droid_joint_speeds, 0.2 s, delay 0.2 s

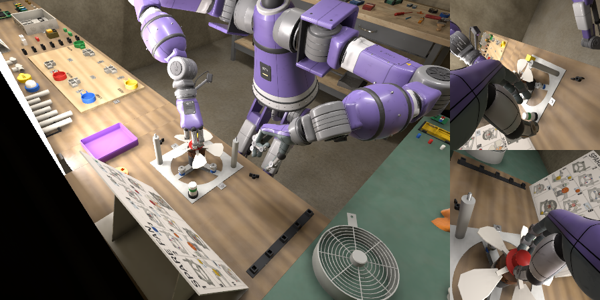R joints 130 23 -127 116 60 -27 53, 422 41 116, -1 0 -100, 50 86 -1, 21, tips 16 29 124, 24 66 125, 6 65 125, -10 43 56. L joints 98 88 -79 114 126 -65 -100, 391 283 193, 39 -13 -91, 32 95 0, 39, tips 15 -20 124, 24 -74 125, 6 -74 125, -10 -40 66. Torso joints 472. Base. Camera 841 566 727, -52 -49 -70, -72 70 4

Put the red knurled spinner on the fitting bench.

[-0.36, 0.26, 0.42, -0.23, 1.64, -0.38, -2.32, 0.95, -0.001, -0.008, 0.000, 0.000, 0.000, 0.000, 0.000, 0.000, 0.000, 0.000, 0.000, 0.000, 0.00, -0.02, 0.00, -0.02, 0.00, 0.00, 0.00, 0.59, 0.000, 0.000, 0.000, 0.000, 0.000, 0.000, 0.000, 0.000, 0.000, 0.000, 0.000, 0.000, 0.000, 0.000, 0.000, 0.00]
